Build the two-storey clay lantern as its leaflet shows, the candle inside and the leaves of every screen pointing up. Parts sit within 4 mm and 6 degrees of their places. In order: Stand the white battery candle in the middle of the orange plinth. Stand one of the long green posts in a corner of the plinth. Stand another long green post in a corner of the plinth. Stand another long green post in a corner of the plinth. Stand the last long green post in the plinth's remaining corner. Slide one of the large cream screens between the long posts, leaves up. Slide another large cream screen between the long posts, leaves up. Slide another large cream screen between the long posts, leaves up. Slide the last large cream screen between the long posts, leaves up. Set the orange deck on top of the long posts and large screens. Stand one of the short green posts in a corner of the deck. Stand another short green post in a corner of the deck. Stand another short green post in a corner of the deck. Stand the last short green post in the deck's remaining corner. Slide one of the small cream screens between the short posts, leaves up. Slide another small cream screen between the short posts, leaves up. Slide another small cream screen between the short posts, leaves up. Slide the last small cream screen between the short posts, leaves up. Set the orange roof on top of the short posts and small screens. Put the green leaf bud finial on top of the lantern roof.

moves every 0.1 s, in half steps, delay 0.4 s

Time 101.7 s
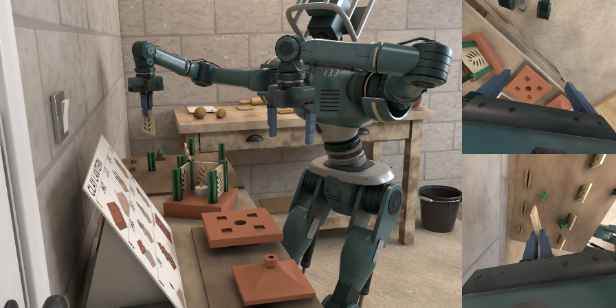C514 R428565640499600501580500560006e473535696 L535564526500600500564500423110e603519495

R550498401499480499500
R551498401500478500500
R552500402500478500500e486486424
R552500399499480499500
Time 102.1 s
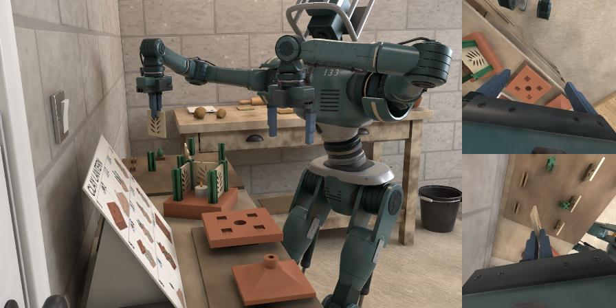C514 R439563619499600501569500572006e468532685 L535564526500600500564500423110e603518496

R550498401499480499500
R550500401500478500500
R550500404500478500500
R552500402500480500500e510488410
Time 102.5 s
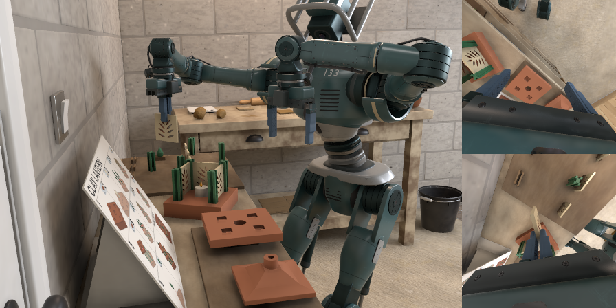C514 R449563598499600501557500582006e464530670 L535564526500600500564500423110e603519496

R550502401499480499500e516490410
R549506402497480500500e520494409
R543514416499482501500e522500423
R535520434500486500500e522500437
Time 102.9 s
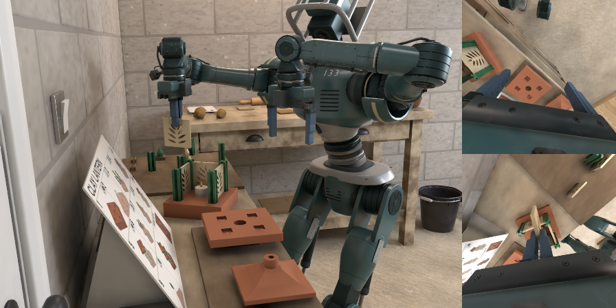C514 R460563577500600501544499590006e464529651 L535564525500600500564500423110e603519496

R522520456500490500500e515506460
R511520477
R503520492
R501518499
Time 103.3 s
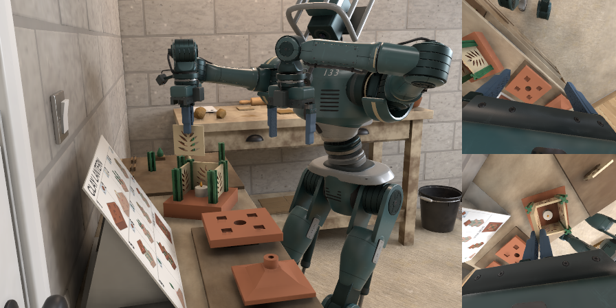C514 R470565558499600501531499595006e468527632 L535565525500600500564500423110e603519495

R501512499
R500508500
hold
hold
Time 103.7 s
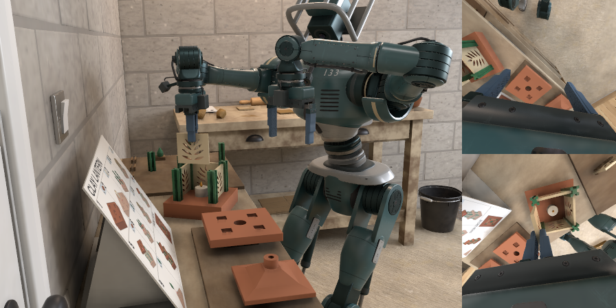C514 R472569553500600501528499596006e470529626 L534564526500600500564500423110e603519496

hold
R500504503
R500510503
R500514503
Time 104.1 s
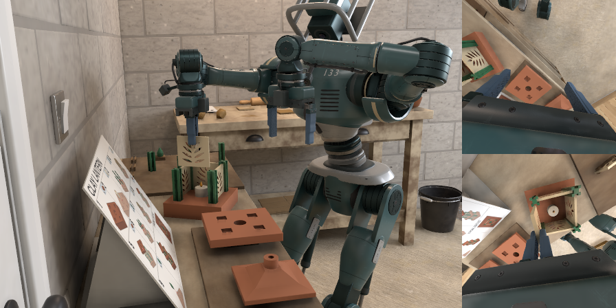C514 R472571553500600501528499596006e470530626 L535564526500600500564500423110e603519495

R499516501499500501500
R499516501
R500518500
R501530499
R500544500
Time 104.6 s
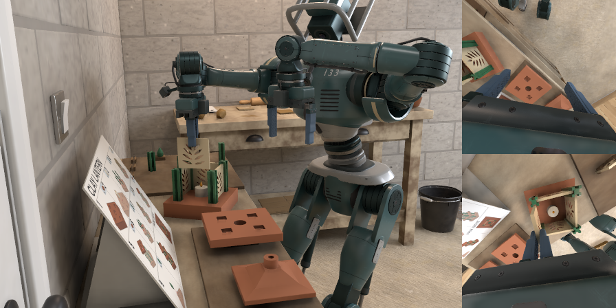C514 R472573554500600501528499596006e469531627 L535564526500600500564500423110e603519495

R500552500
R500554500
R500556500e499520501
R500556500
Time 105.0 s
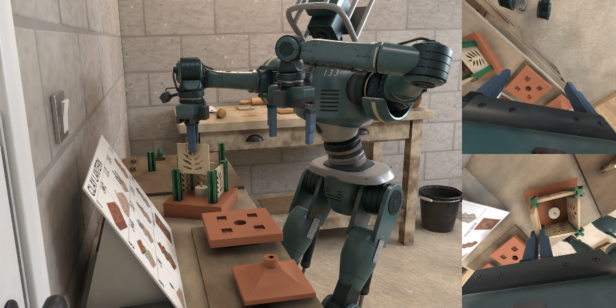C514 R472577554499600500528500596006e469533628 L535564526500600500564500423110e603519495

R500542500
R500530500
R500518500
R500510500
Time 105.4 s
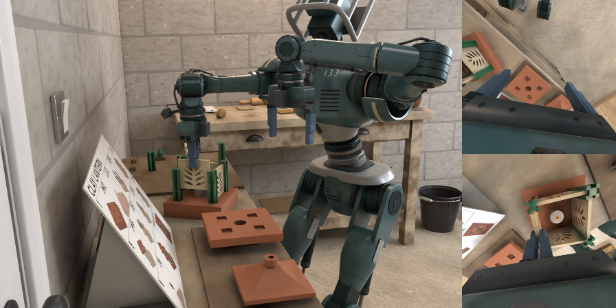C514 R472589554499600501528500596006e468539628 L535564525500600500564500423110e603519496

hold
hold
R500502500500500500520
hold
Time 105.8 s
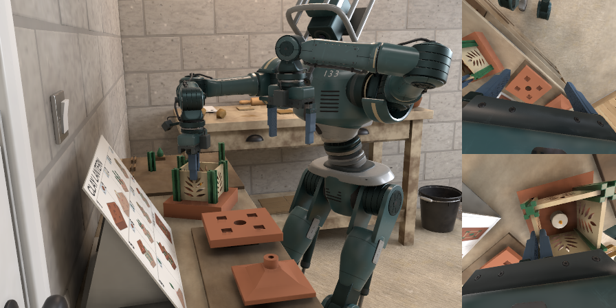C514 R472596554499600500528500596006e468542628 L534564526500600500564500423110e603519496

hold
hold
hold
hold
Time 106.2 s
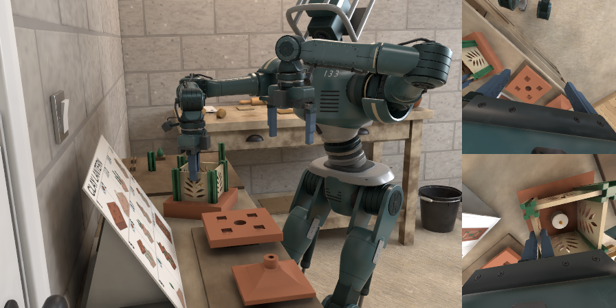C514 R472597554499600500528500596013e468542628 L535564526500600500564500423110e603519496

R500492500
R500478500
R498460504
R498444510
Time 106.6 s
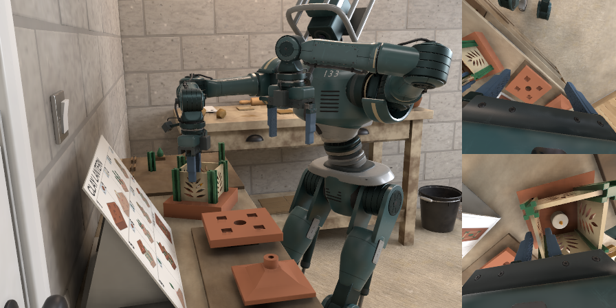C514 R472597554499600500528500596026e468542628 L535564526500600500564500423110e603519496

R496436528
R491438556
R487452581e479476578
R485464594
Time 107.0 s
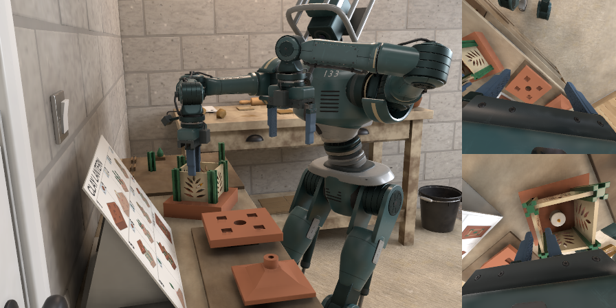C514 R472591554499600500528500596026e468540629 L535564525500600500564500423110e603519496

R485476600
R485484603
R483488607
R483494607
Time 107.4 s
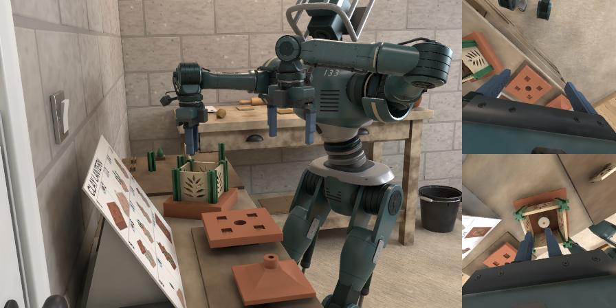C514 R470579567499600500528501596026e465535639 L534564526500600500564500423110e603519496

R485496605
R483498607
R483500601
R485502597
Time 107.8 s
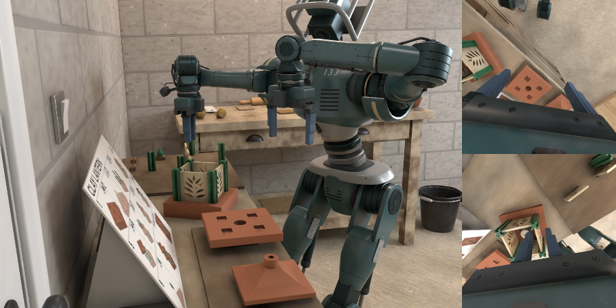C514 R466576589499600500528501596026e463535660 L535564526500600500564500423110e603518495

R487502581
R490500558
R494498532
R498500513
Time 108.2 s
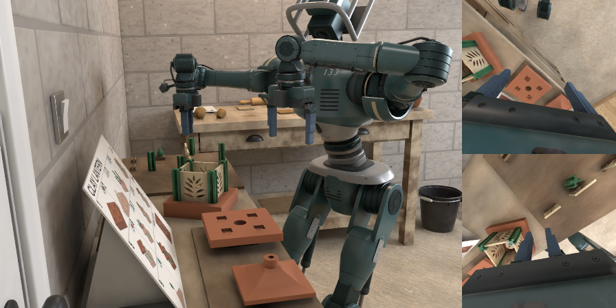C514 R463575610499600500528501596026e467536681 L535564526500600500564500423110e603518495

R500500503
hold
hold
B501502498
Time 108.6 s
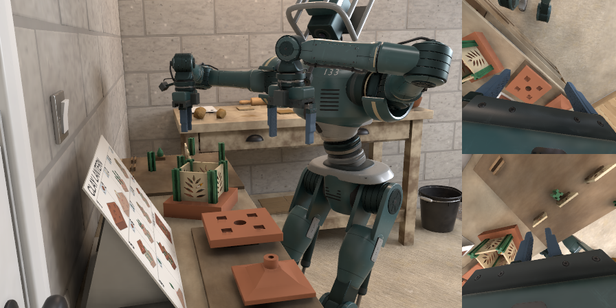C514 R461575621499600500528500596026e472537693 L535564526500600500564500423110e603518495

B504508492
B509517484
B514525477
R500500497 B516529474
B515528474
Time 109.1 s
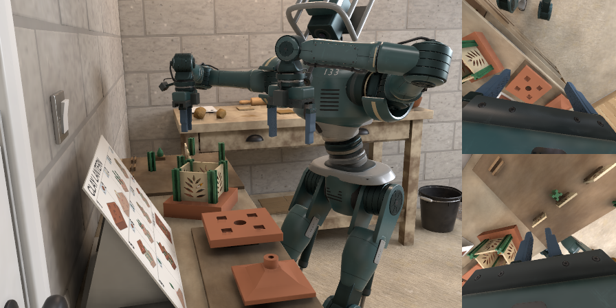C514 R462575621499600500529500596026e472537693 L534564525500600500564500423110e603518495

B513523478
B509516484
B504508493
hold
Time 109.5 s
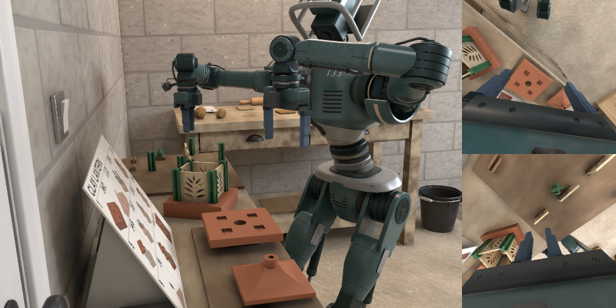C514 R464575618499600500535500594026e478537690 L530564517500600500559500419110e598518484

hold
hold
hold
hold
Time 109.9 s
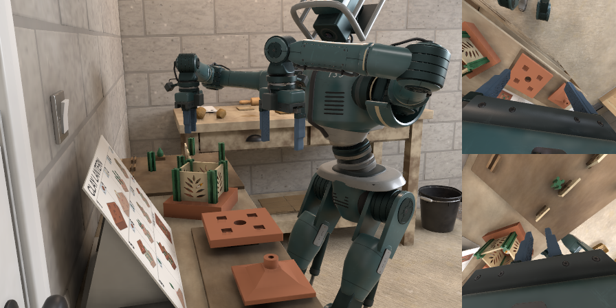C514 R465575616499600500539500592026e484537687 L528564513500600500556500417110e593518475

hold
R495508512500492500512 L496512499500492500475
R490516520500484500500 L491526495500484500500
R486524528500474500500 L485538492500474500500
R483526533500466500500 L484540491500466500500
